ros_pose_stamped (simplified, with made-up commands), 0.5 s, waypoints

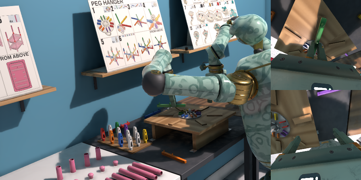R 346 36 149, 0 0 -100, 0 -100 0, 110. L 456 218 150, -17 -10 -98, 50 -87 0, 11. Base. Camera -496 1411 610, 69 -69 -24, -72 -69 -9
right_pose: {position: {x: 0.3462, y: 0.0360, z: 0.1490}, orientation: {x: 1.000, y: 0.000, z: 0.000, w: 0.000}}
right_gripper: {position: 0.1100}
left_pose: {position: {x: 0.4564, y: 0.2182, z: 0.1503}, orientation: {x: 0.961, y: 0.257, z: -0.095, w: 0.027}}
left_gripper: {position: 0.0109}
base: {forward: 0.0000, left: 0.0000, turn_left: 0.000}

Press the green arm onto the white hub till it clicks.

right_pose: {position: {x: 0.3465, y: 0.0359, z: 0.1489}, orientation: {x: 1.000, y: 0.000, z: 0.000, w: 0.001}}
left_pose: {position: {x: 0.4577, y: 0.2184, z: 0.1331}, orientation: {x: 0.961, y: 0.257, z: -0.097, w: 0.027}}
left_gripper: {position: 0.0001}
base: {forward: 0.0002, left: 0.0001, turn_left: 0.000}
